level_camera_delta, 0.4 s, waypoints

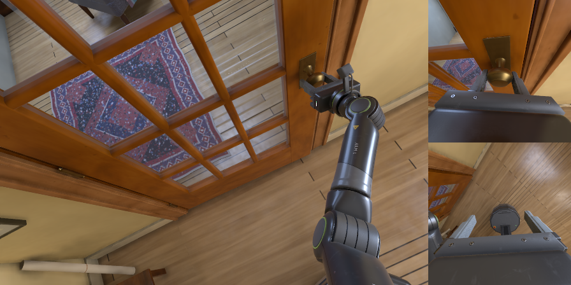R 439 587 210, 0 100 -1, 94 0 -35, 110. L 84 768 430, -42 49 77, 91 22 36, 52. Camera 1723, -24 92 33, 97 25 0

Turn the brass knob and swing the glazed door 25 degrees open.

R500499496500500500500 L525499415508513477485
